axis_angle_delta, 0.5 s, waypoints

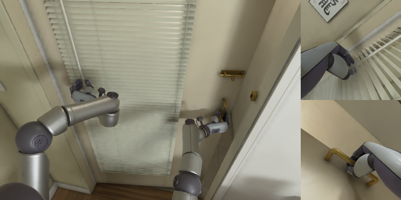R 868 -213 1002, 100 4 -1, 4 -100 1, 0, tips 16 43 134, 23 59 137, 6 55 137, -12 53 134. L 576 423 1193, 83 56 -1, 56 -83 0, 18, tips 16 -34 136, 24 -69 138, 5 -69 138, -13 -70 134. Camera 39 -173 1776, 66 31 -68, 43 -90 1

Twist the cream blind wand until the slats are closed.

right position: 0.0 0.0 0.0; rotation: -0.05 -0.15 0.99 0.1; thumb: 0.3 2.5 -1.1; index: -0.1 -1.5 -0.7; middle: 0.0 -0.8 -0.4; ring: 0.0 0.4 0.0
left position: 0.3 0.0 0.0; rotation: 0.00 -0.02 1.00 16.0; gripper: 1.8; thumb: 0.0 0.0 0.0; index: 0.0 0.0 0.0; middle: 0.0 0.1 0.0; ring: 0.0 0.1 0.0
